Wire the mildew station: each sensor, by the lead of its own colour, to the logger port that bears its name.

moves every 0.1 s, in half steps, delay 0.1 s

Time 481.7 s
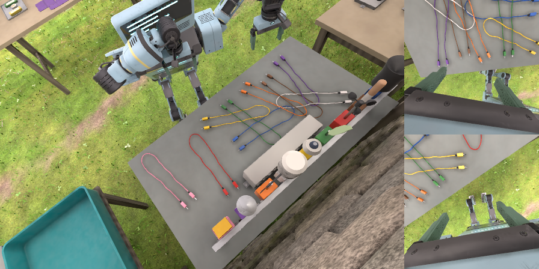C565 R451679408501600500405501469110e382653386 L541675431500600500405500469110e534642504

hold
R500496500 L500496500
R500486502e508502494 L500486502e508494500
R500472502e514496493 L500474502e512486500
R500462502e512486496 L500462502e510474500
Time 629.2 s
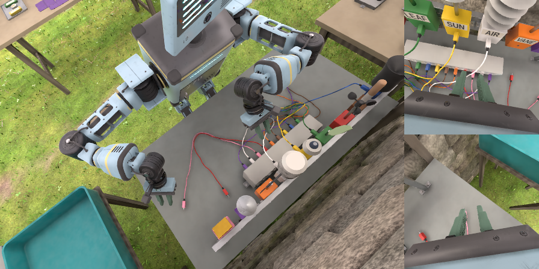C565 R431713270500587451400500501026e357664319 L530690330529587460419500441026e573659401

hold
hold
hold
B500497500
B500492500
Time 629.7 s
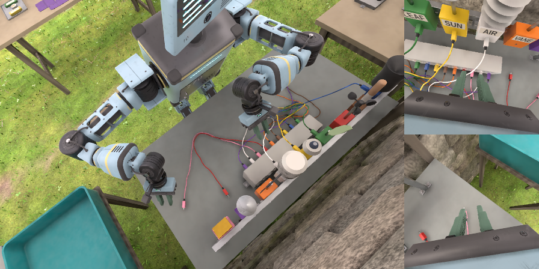C565 R431713270500587451400500501026e357663319 L530690330529587459419500442026e572658400

B500485500
B500480500
B499475500
B499471500
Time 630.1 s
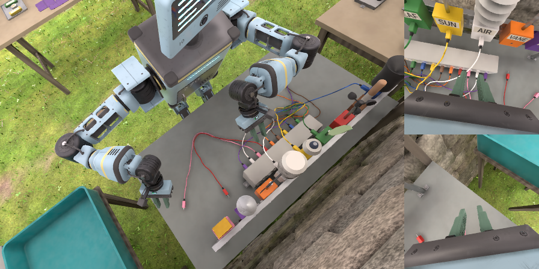C565 R427713267500587451400500501026e353663315 L526690327529587459419500442026e568658397

B499467500
B500465500
B500465500
B500465500
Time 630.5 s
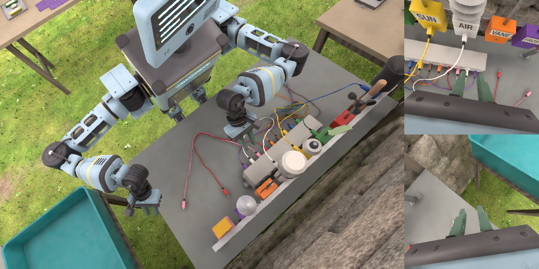C565 R414713257500587451400500501026e339663305 L513690317529587459419500442026e554658387

B499466500
B499468500
B499471500
B500474500
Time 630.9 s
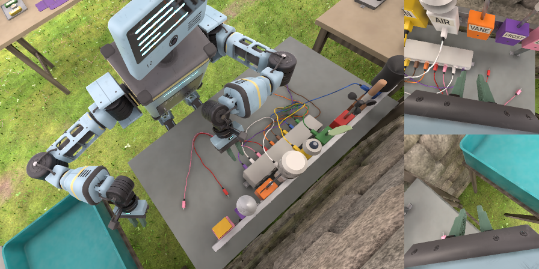C565 R404713249500587451400500501026e330663298 L503690309529587459419500442026e546658380

B500479500
B500485500
B500491500
hold
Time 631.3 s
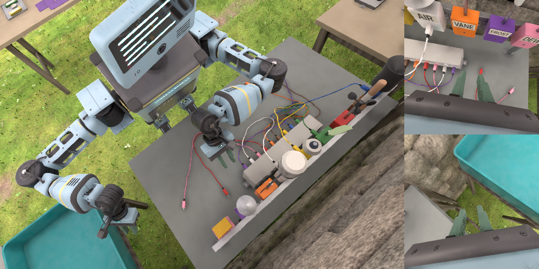C565 R396713243500587451400500501026e322663292 L495690303529587460419500442026e537658374

hold
L500504498
L491522488
L481546475
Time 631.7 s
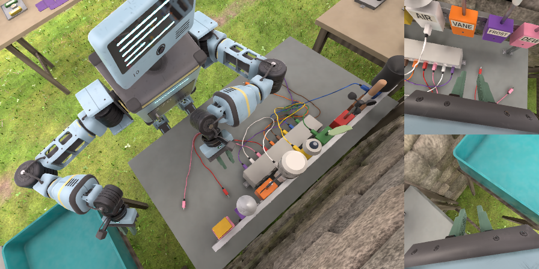C565 R397713243500587451400500501026e322663292 L495691303529587459419500442026e537659373

L474570463
L470588455
L470596457e465546473
L474598461e467546477
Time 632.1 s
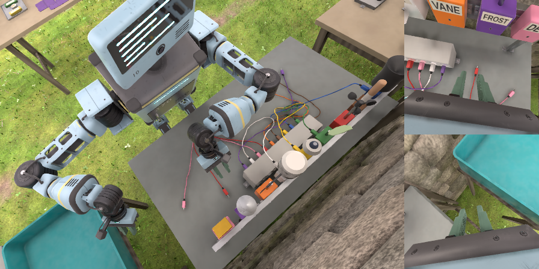C565 R396713243500587451400500501026e322663292 L489707294529587460419500441026e530668367

L481600471e473550485
L489598484e480552493
L494576492e488540500
L498552498e494528502
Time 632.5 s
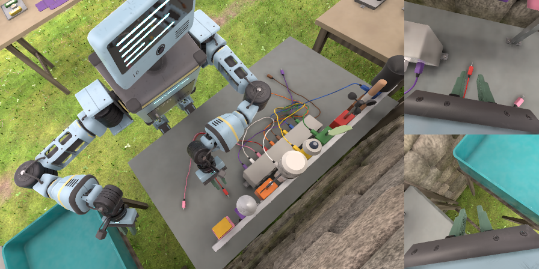C565 R396713243500587451400500501026e322663292 L485728289529587460419500441026e525678364

L500524500
L500508502
hold
L500500500
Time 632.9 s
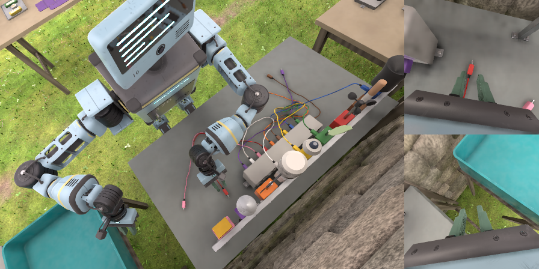C565 R396713243500587451400500501026e322663292 L485733289529587460419500442026e525680365

hold
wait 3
L508522492500504500500
L515542485500508500500
L517546483
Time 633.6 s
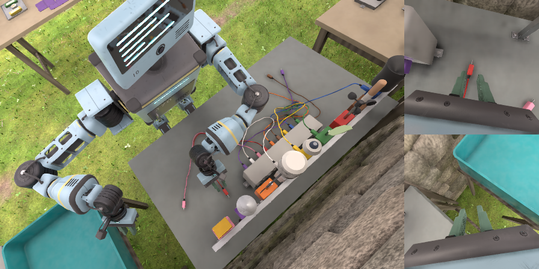C565 R396713243500587451400500501026e322663292 L486734288529587459418500442026e525681365

L513536485
L506520490
hold
hold
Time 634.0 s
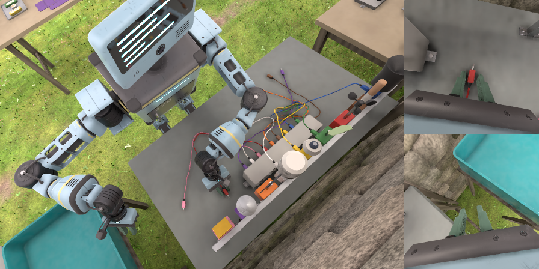C565 R396713243500587451400500501026e322663292 L488742285528587459417500444026e524685365

L500500502500500500474
hold
hold
hold
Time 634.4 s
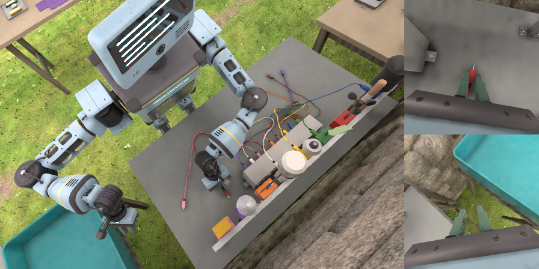C565 R396713243500587451400500501026e322663292 L488742285528587459417500444013e524685365

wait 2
L500468498e504478496
L500434498e508460494
L500408498e510450494
L500398500e510448496
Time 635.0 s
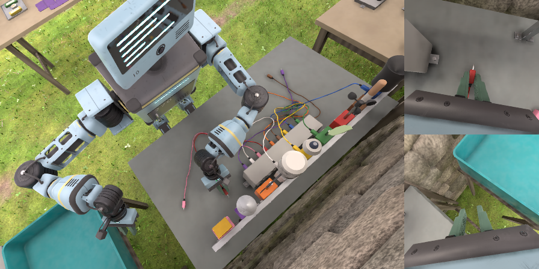C565 R396713243500587451400500501026e322663292 L488733285528587458417500444013e525678365

L502392502e510444498
L508394506e512444502
L529404525500498500500e529450519
L554416546e552458542
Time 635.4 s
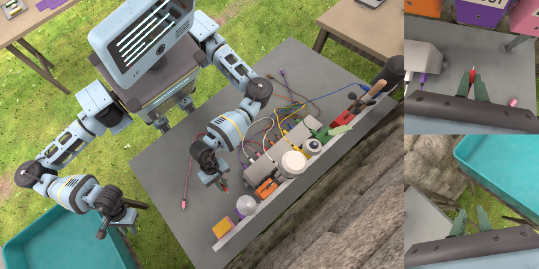C565 R396713243500587451400500501026e322663292 L490710286528587458417500445013e529666366

L577436565500498500500e569470563
L591454578e577480579
L595464582502496500500e574486589
L595464584e568488597
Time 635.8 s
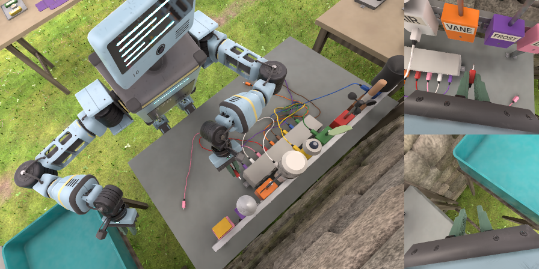C565 R396713243500587451400500501026e322664292 L504698299528586458417500444013e541662377

L595466584e562490605
L597472584500496500500e555492612
L599478584
L599482584
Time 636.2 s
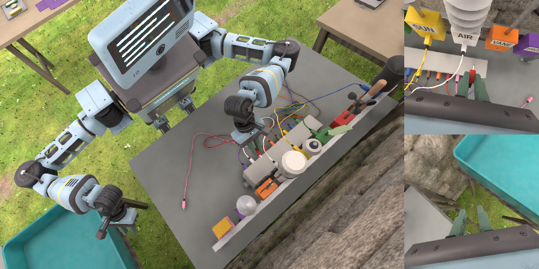C565 R396713243500587451400500501026e322663292 L525691317529586459419500442013e555660399

L597488586502498500500
L597494586502496502500
L599500586500496500500e507500620
L599504586500496500500
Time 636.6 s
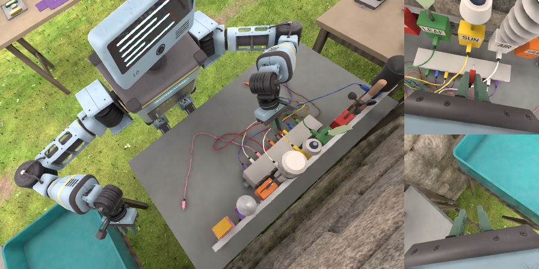C565 R396713243500587451400500501026e322663292 L549688337529587460420499440013e561661432

L598508588
L599512586500498500500
L599514584500496500500
L597520574
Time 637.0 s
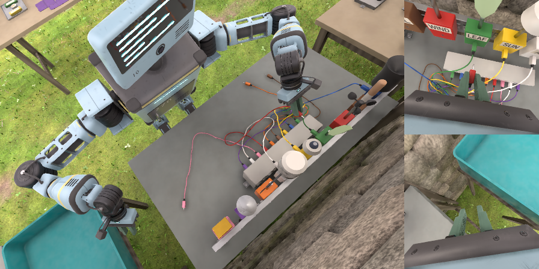C565 R396713243500587451400500501026e322663292 L571690356530587460421499439013e558663454

L591536532
L581552487502498498500
L562546463
L540526460e512504460
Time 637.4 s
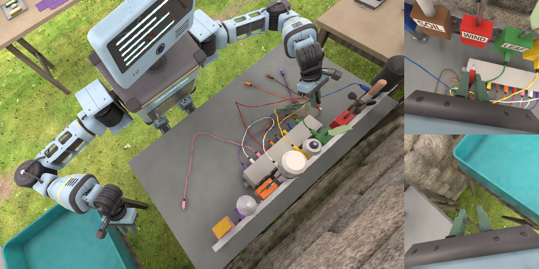C565 R396713243500587451400500501026e322663292 L589698360531587461422500437013e558665454

L519510473
hold
hold
hold
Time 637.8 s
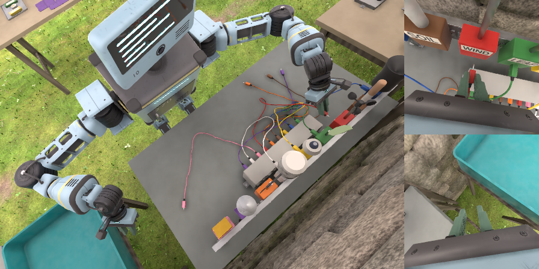C565 R396713243500587451400500501026e322664292 L593700355531587461422500437013e559665451

hold
hold
hold
L498500498
hold
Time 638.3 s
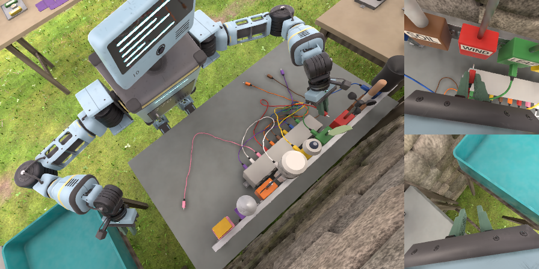C565 R396713243500587451400500501026e322664292 L593700355531587461422500437013e559665451

hold
hold
L512496494
L523494487
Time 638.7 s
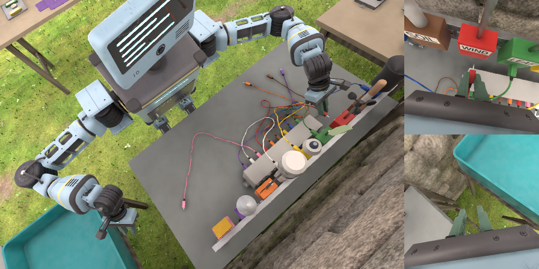C565 R396713243500587451400500501026e322664292 L594700355531587461422500437013e559665450

L521496485
L511500486
L508502490
L508502490
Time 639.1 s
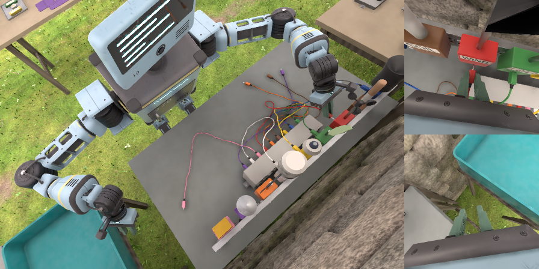C565 R396713243500587451400500501026e322664292 L597700352531587461422500437013e560665447

L508502488
L509502486
hold
L504502492498502500500
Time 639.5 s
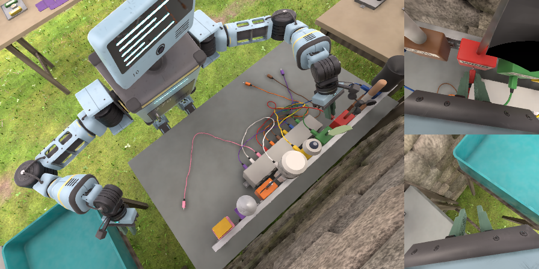C565 R396713243500587451400500501026e322664292 L598700350531587462422500437013e560666445

hold
hold
L511504484
L519506475
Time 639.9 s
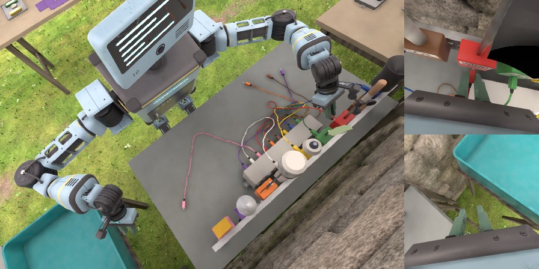C565 R396713243500587451400500501026e322664292 L598700350531587461422500437013e560666445

L519506477
hold
hold
L506502492
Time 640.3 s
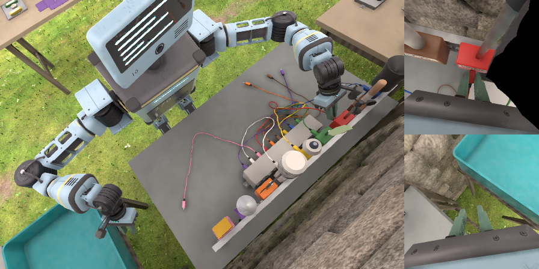C565 R396713243500587450400500501026e322664292 L599700349530587462422500438013e560666442

L500500500
L498498502
hold
hold
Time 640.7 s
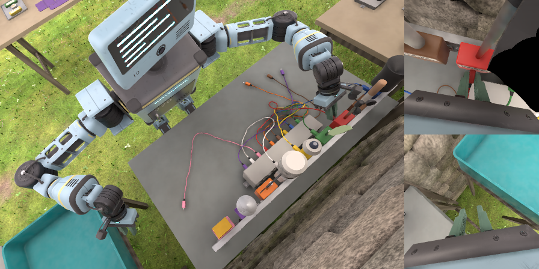C565 R396713243500587451400500501026e322664292 L599700349531587461422500438013e560666444

L498498500500500500513
hold
L498498500
hold
L498498504
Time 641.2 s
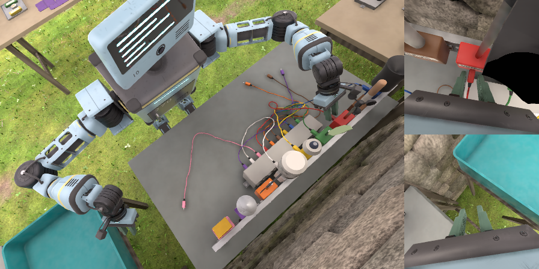C565 R396713243500587451400500501026e322664292 L599700349531587461422500438026e560666444

L481486523
L460472546
L441464568
L427466579
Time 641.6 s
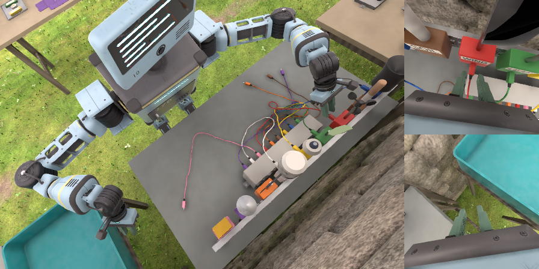C565 R396713243500587451400500501026e322664292 L593696356531587461422500437026e558664453

L413480582
L405494580
L411502570500500502500
L428506555
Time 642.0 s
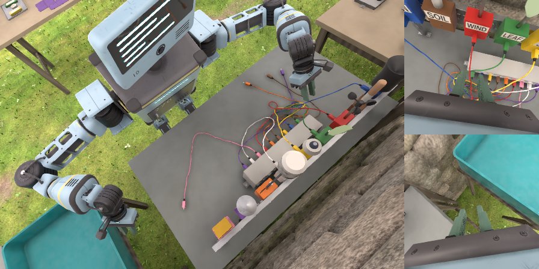C565 R396713243500587451400500501026e322664292 L575692374532586461422500437026e551662472

L459506530
hold
hold
hold
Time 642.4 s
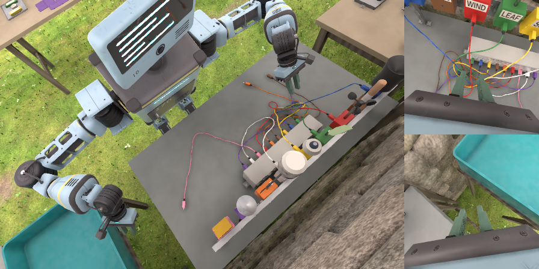C565 R396713243500587451400500501026e322664292 L567693379531586461422500437026e548662476

B499499500
L498500500 B491498500
B478497500
B469496500
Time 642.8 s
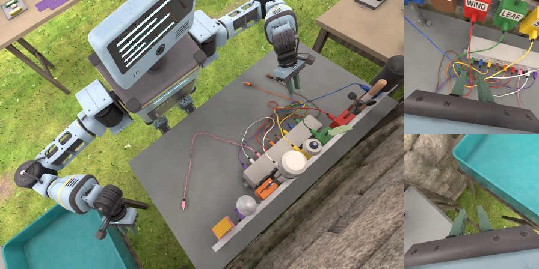C565 R396713243499587451400500501026e321664293 L567693379531587461422500437026e547662477

B471496500
B484498500
hold
hold
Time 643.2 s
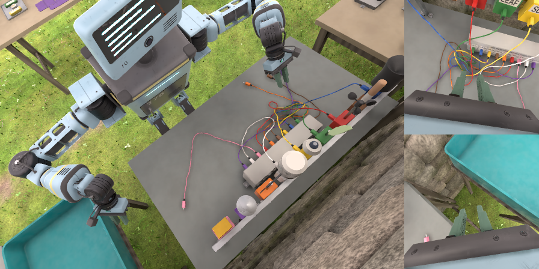C565 R386712253500587450400501501026e313664300 L557692389531586461422500437026e539662485

hold
hold
hold
hold
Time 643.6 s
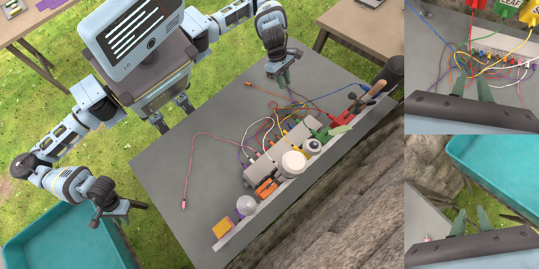C565 R388713251500587451400500501026e314664300 L559693387531587461422500437026e540662484

hold
L509508512500482500500
L515514529500462500500
L520520541500444500500
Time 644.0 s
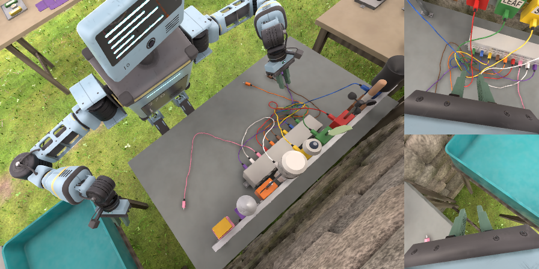C565 R388713251500587451400500501026e314664300 L560694388533587463425500434026e540662484

L522522549500432500500
L522524553502426500500
L520524555502424498500
L520526555500424498500
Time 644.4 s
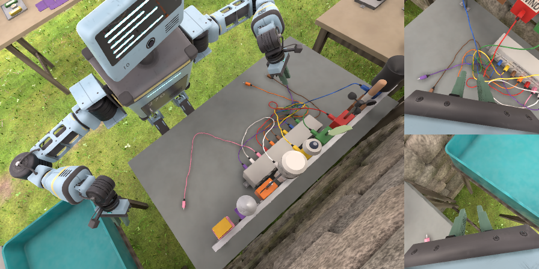C565 R388713251500587451400500501026e314664300 L565699400547587485471500404026e540663484

L518526555500426500500
L516526557500426500500
L514524555500426500500
L514524555500426500500
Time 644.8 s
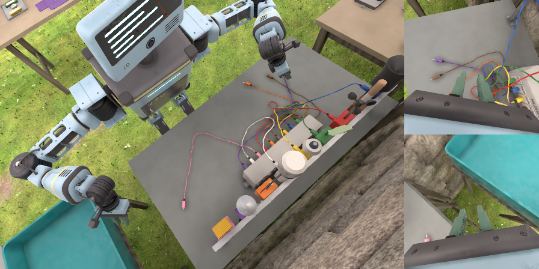C565 R388713251500587451400500501026e314664300 L569704412548587513526500403026e542664481

L514526553500426500500
L512526553502424500500
L510524552502424500500
L508524550500426498500
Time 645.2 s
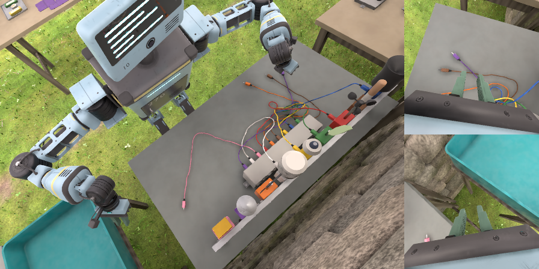C565 R388713251500587451400500501026e314664300 L571710423533587537574500432026e543666479

L508526550500426498500e502496502
L508526548500426498500e500492502
L508530546500428498500
L506558538500440500500
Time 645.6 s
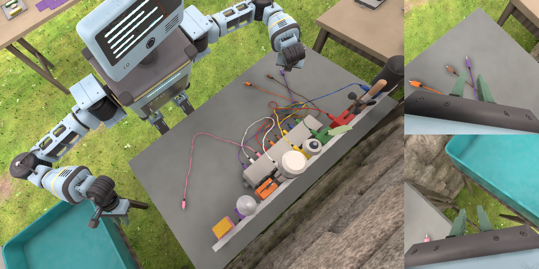C565 R388713251500587451400500501026e314663300 L573715432513587548597500475026e543665479

L505582530500454500500
L503578516500474500500
L502558504
L500530500
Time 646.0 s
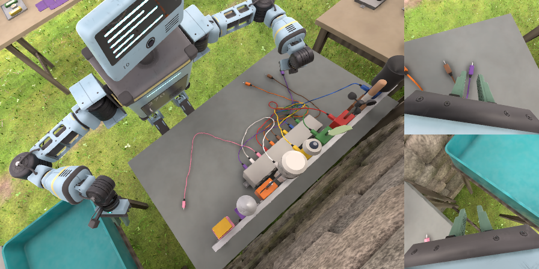C565 R388713251500587451400500501026e314663300 L574729439495586550599500510026e543667479

hold
hold
hold
hold
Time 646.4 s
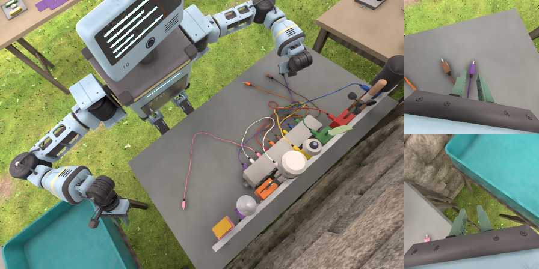C565 R388713251500587451400500501026e314663300 L574733439495587550600500510026e543668478

hold
hold
hold
L502500500
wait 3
L500520512498496498500
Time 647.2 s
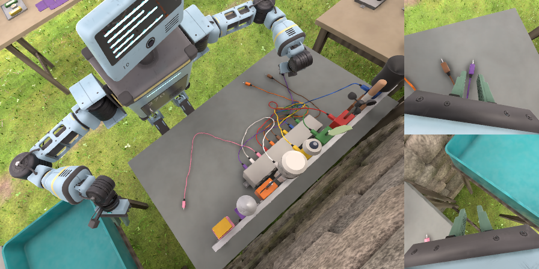C565 R388713251500587451400500501026e314663300 L575733439495587550600500510026e543668478

L501540524498492498500
L501544528
L499536520
L498520512
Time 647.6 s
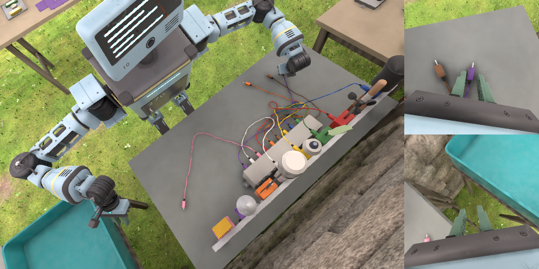C565 R388713251500587451400500501026e314663300 L575741444494587549599500514026e542669480

hold
hold
L500500500500500500474
hold
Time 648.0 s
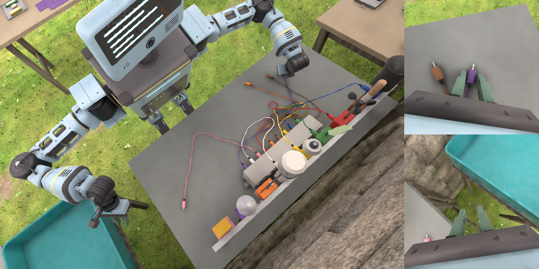C565 R388713251500587451400500501026e314663300 L574742444494587549599500514023e542669481

hold
hold
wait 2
L502470490
L503438482
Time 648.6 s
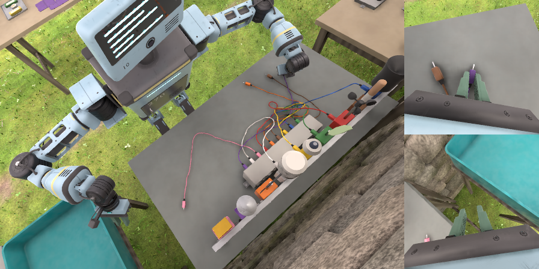C565 R388713251500587451400500501026e314663300 L574742444494587549599500514013e542668481

L503414476
L503410476
L501432478500500502500
L499462484500502502500
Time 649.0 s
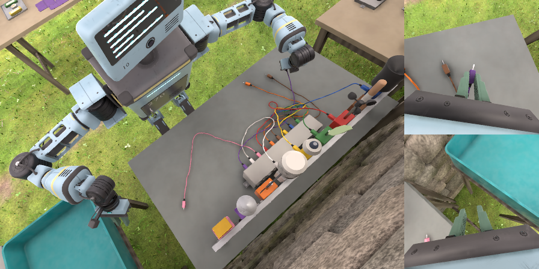C565 R388713251500587451400500501026e314663300 L575724439494587548599499513013e542666480

L496478488
L496478488500504500500
L497478486500504500500e506490492
L497478486500504500500e506482492
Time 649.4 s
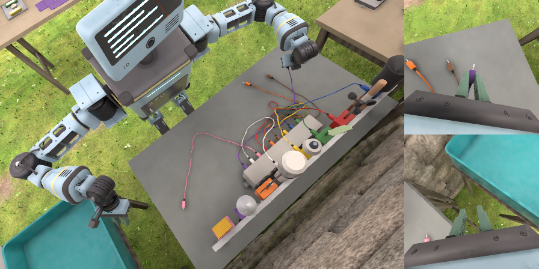C565 R388713251500587451400500501026e314663300 L574718436495587549599500511013e543666478

Re500500500 L497478486500504500500e504478492
Re500504500 L496480488500504500500e504478492
Re500506500 L487472469500514500500e509474484
Re500506500 L467462435500532500500e515464465
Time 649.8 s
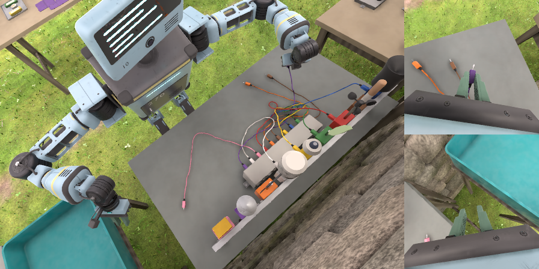C565 R388713251500587451400500501026e314664300 L573714433496587549600500507013e544661476

Re500506500 L450456406500546500500e520458445
L442460396500552500500e523460431
L440464393500554502500e521462421
L440466393500554502500e517458417
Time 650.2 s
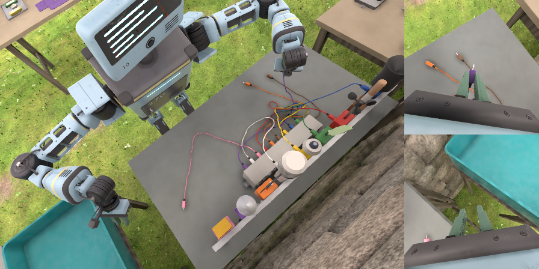C565 R388713251500587451400500501026e314665300 L562705414514587548596500473013e549652462

L440468391500554500500e510444410
Re500494498 L438468389498554500500e500440406
L438470389500554502500e494444402
L438472389500554502500e484440401
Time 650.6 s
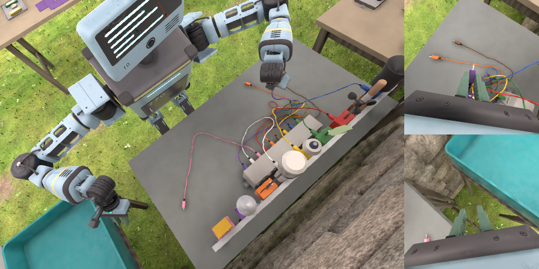C565 R388713251500587451400500501026e314664300 L549698390532587538577500437013e549640441

L438476389500554500500e478450401
L437476387498556500500e474462405
L435482387498556502500e470474407
L435486385498556502500e468482411
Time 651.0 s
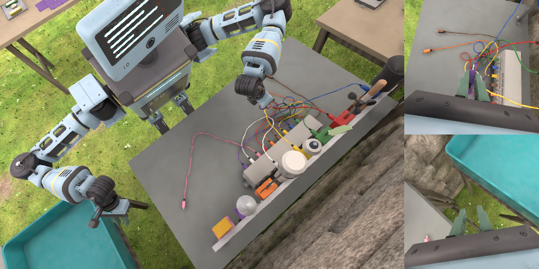C565 R388713251500587451400500501026e314664300 L535693367544587523545500411013e543631420

L433488385498556500500e464486412
L433490385500556500500e461492416
L433492385500558500500e457496420
L431496383498558500500e457502426
